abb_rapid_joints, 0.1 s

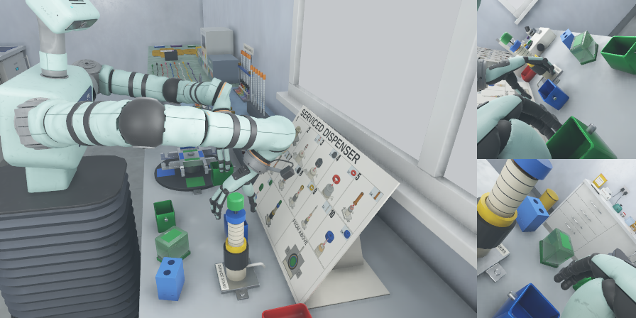R joints 101 65 -103 69 -112 139 -38, 497 -370 80, -1 1 -100, -100 -8 0, 74, tips 12 -4 104, 18 82 105, 3 82 105. L joints 91 12 -56 69 106 -79 4, 493 -177 105, 0 0 -100, -3 100 0, 41, tips 13 -11 105, 18 -65 105, 3 -65 105. Torso joints 202. Base. Camera 384 -1005 544, 17 88 -45, 98 -19 -1
T_ROB_R: MoveAbsJ [100.6,64.7,-102.6,69.1,-112.3,139.1,-37.8], vmax, fine, tool0;
T_ROB_R: g_MoveTo 73.5;
T_ROB_R: Set_thumb [12.5,-3.9,104.4];
T_ROB_R: Set_index [17.8,82.2,105.2];
T_ROB_R: Set_middle [3.4,82.3,105.1];
T_ROB_L: MoveAbsJ [90.7,11.9,-55.6,69.1,106.5,-79.3,3.8], vmax, fine, tool0;
T_ROB_L: g_MoveTo 40.7;
T_ROB_L: Set_thumb [13.0,-11.4,104.5];
T_ROB_L: Set_index [17.5,-64.6,105.2];
T_ROB_L: Set_middle [3.3,-64.9,105.3];
Set_torso [202.4];
Set_base [0.0,0.0,0.0];

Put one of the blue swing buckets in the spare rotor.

T_ROB_R: MoveAbsJ [100.6,64.6,-102.6,69.1,-112.3,139.1,-37.7], vmax, fine, tool0;
T_ROB_R: g_MoveTo 73.1;
T_ROB_R: Set_thumb [12.7,-3.9,104.1];
T_ROB_R: Set_index [17.7,81.8,105.5];
T_ROB_R: Set_middle [3.4,82.0,105.3];
T_ROB_L: MoveAbsJ [90.3,21.1,-54.3,81.9,110.6,-83.0,10.4], vmax, fine, tool0;
T_ROB_L: g_MoveTo 25.8;
T_ROB_L: Set_thumb [13.9,-31.2,100.7];
T_ROB_L: Set_index [17.0,-51.1,102.4];
T_ROB_L: Set_middle [3.5,-56.6,103.3];
Set_base [0.1,0.0,0.0];
